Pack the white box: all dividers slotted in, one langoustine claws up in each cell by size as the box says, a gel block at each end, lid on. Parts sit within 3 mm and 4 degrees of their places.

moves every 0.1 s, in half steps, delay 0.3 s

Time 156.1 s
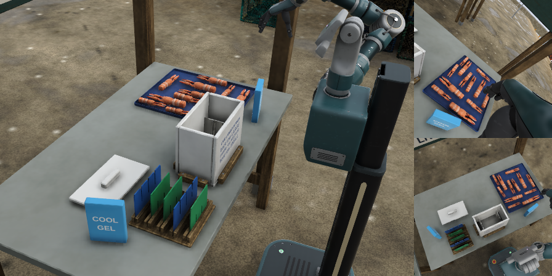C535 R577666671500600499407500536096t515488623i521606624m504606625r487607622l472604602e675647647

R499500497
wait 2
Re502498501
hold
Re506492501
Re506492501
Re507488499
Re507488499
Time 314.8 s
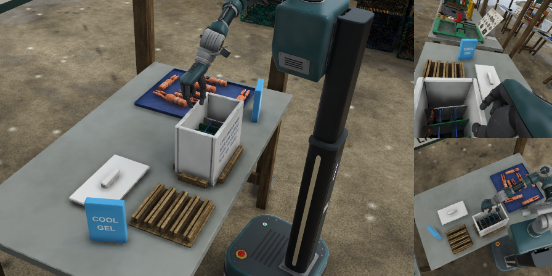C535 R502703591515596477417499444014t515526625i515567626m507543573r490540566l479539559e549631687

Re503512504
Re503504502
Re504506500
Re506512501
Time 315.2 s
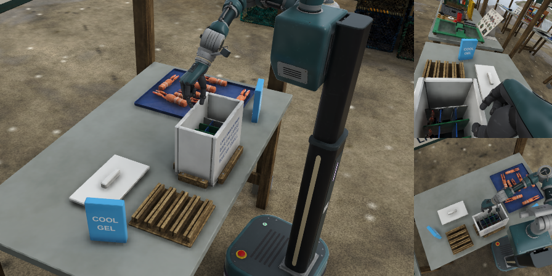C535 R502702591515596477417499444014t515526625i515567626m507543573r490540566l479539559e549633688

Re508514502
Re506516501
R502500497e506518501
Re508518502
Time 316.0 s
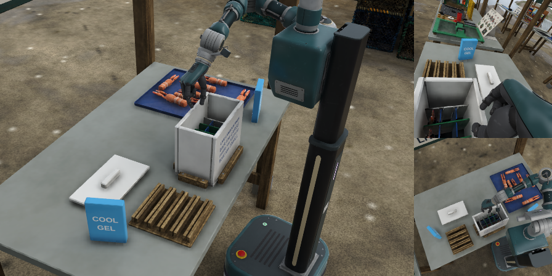C535 R502702591515596477417499444014t515526625i515567626m507543573r490540566l479539559e552639688

Re506522501
Re506520501
Re506520501
Re507522499
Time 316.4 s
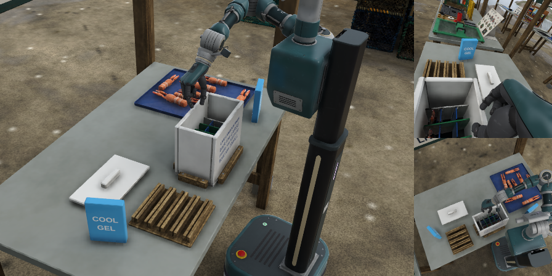C535 R502702591515596477417499444014t515526625i515567626m507543573r490540566l479539559e553643689

R501500498500498500500e507526499
Re507526499
R502500497e507526499
Re505526498
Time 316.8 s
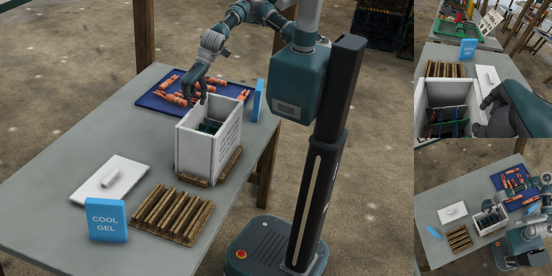C535 R502702591515596477417499444014t515526625i515567626m507543573r490540566l479539559e554647688

Re505524498
R499500497e503518499
Re503516499
Re503514499
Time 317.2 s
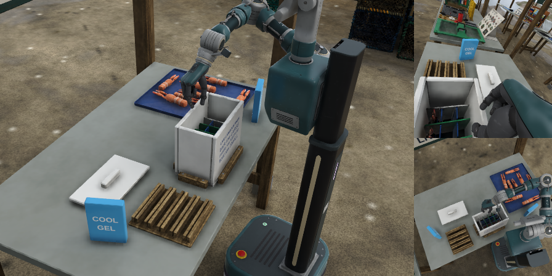C535 R502702591515596477418499443014t515526625i515567626m507543573r490540566l479539559e556652688

R502502497
Re502510501
hold
hold
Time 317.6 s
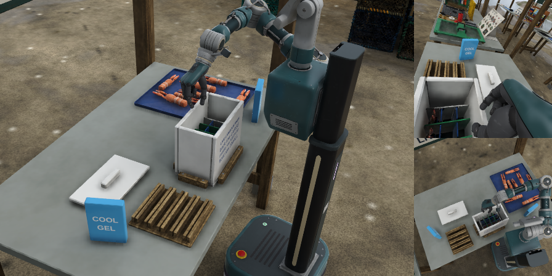C535 R502702591515596477418499443014t515526625i515567626m507543573r490540566l479539559e556654688

hold
hold
R496502511502498501500i500501500
R489502528502496501500t500498500i500503500
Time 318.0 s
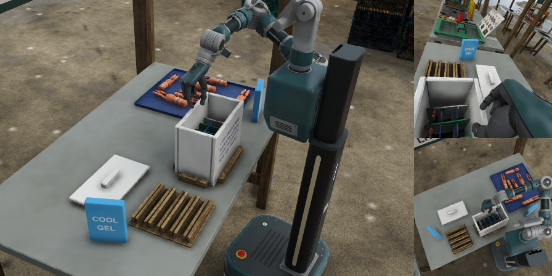C535 R502702591515596477418499443014t515526625i515567626m507543573r490540566l479539559e556654688

R476500555503494502500
R467498580505490503500t500498500
R458498600507486504500
R454500612506484506500
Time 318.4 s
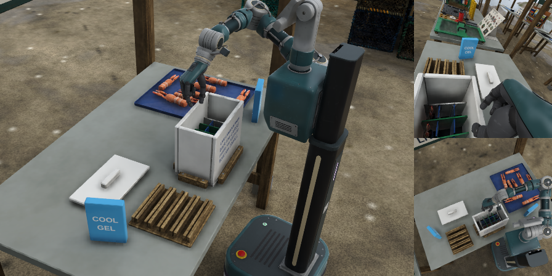C535 R500703596515596478419499441017t515525625i515570626m507543574r490540566l479539559e558657691

R454502614508484507500
R458504616508484507500e522534522
R466512614508482507500e520530518
R474522616508482507500e520534518
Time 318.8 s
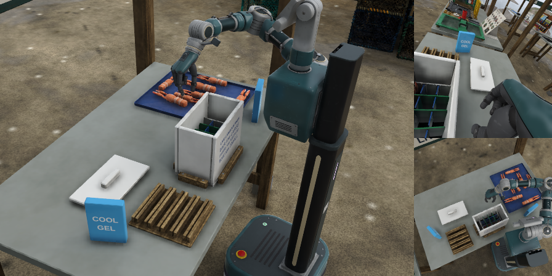C535 R491703619514598484425499434018t515524625i515570626m507543574r490540566l479539559e563666697

R488536615508482507500e528534520
R501548613507482508500
R515562605507482508500
R527568595509482509500
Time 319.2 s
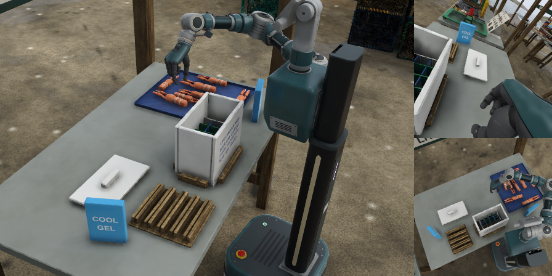C535 R485707643511599490434500425018t515524625i515570626m507543574r490540566l479539559e568673701

R539578586508482507500e553542525
R546582581507482508500e558538523
R550584578507484508500
R549586576505484507500
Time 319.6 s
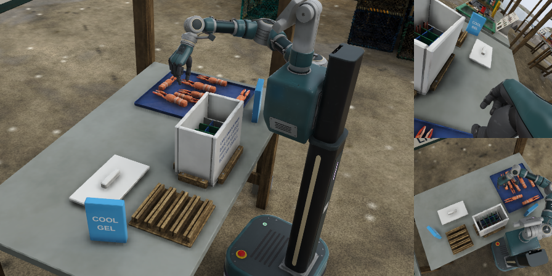C535 R490721663506600495444500417018t515524625i515570626m507543574r490540566l479539559e577682706

R544584566505486507500
R535582552504490505500
R522564531503494502500
R509544512
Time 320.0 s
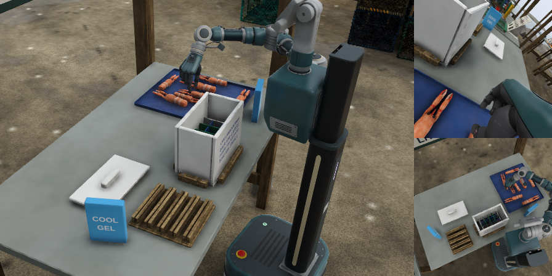C535 R501740681501600499454500411018t515524625i515570626m507543574r490540566l479539559e589690709

R501522498
hold
hold
hold
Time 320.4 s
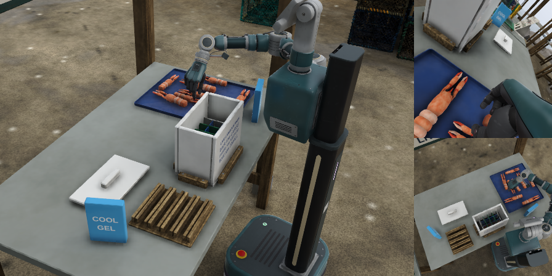C535 R503748683500600500456500410018t515524625i515570626m507543574r490540566l479539559e591695710

hold
hold
R498498499
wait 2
R501498498
hold
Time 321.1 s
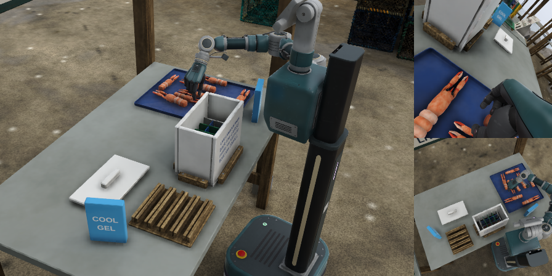C535 R502748684500600500456500410018t515524625i515570626m507543574r490540566l479539559e591695709

hold
R512508502e512496502
R525520509
R539536517
R542548519
R530548512
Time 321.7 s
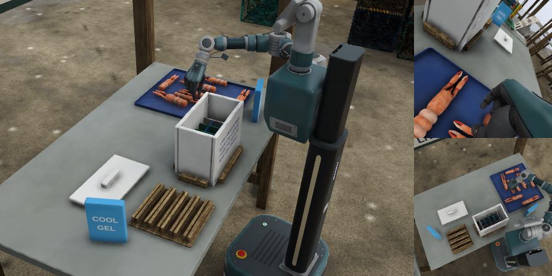C535 R504749684500600500456500410018t515524625i515570626m507543574r490540566l479539559e593694710

R511538504
R501522498
hold
hold
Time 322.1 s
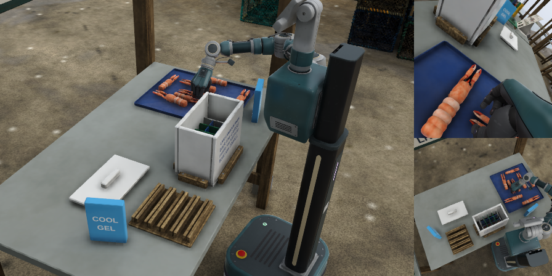C535 R511758688500600500456500410018t515524625i515570626m507543574r490540566l479539559e598698710

hold
Rt500503499i500496499
Rt501506499i501492499r500500499l500500499
Rt500503500i500496500r499500500l501500500
Rt500501500i500498500
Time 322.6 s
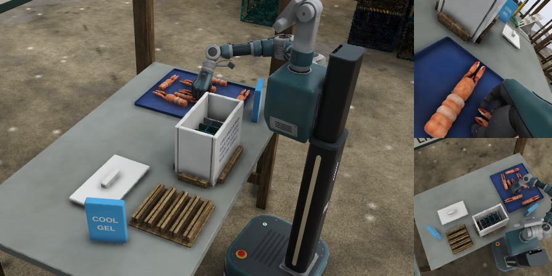C535 R510760688500600500456500410017t515524624i515569626m507543574r490540566l479539559e598698710

Rt501506499i501494498m500500498r500500498l500500499
Rm500500497r500500497l500500497
R499480497503500506500t501508498i501493498m500500497
R498450499507500516500m500500497r500500497l501501497
R491416504511502525500t500507499m500500497r500500497e535470508
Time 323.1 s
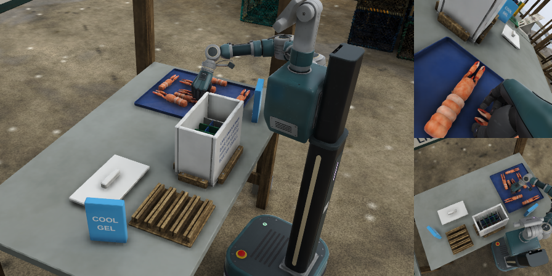C535 R510760688500600500456500410014t515526624i515566625m507543573r490540565l479539559e598698710

R479396509516500532500m500500497l500501498e530462508
R464394514518500538500m500500497r500501498l500501498e522464505
R452402521519500540500
R445418524520500539500
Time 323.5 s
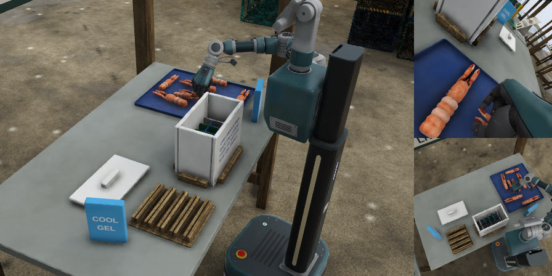C535 R508746689485599507455500411013t515527624i515566625m507543568r490540561l479540555e604693711

R444436526518500533500m500501499r500501498
R451460523512500523500
R460478519507500513500
R471490511503500506500
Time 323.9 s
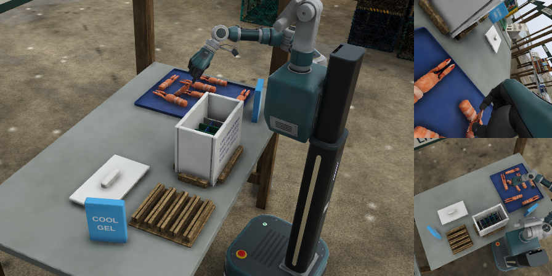C535 R498730694463591518456500410013t515527625i515566625m507543566r490541560l479541553e604689712

R484492505
R486482504498500499500
R483464506495500493500
R472446509492500482500
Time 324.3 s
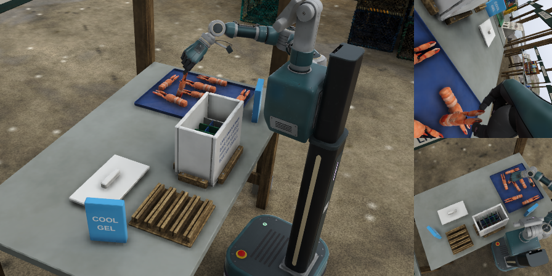C535 R490726698455587522455500410013t515527625i515566625m507544565r490542558l479541553e600689711

R459432512487500470500e407454482
R457410503482500462500e382436469
R463382488480498459500e378418452
R481374464485498466500
